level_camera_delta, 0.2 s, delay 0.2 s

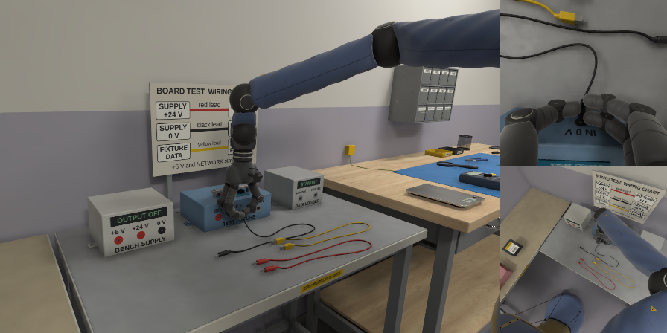R -17 395 993, -1 100 -1, -81 -1 -59, 2, tips 0 -15 160, 15 8 159, -15 11 161. Base. Camera 437, 1 23 97, 100 -3 0

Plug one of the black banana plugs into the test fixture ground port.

R493498509501500500498t500520487i500486492m500483490 B500500500
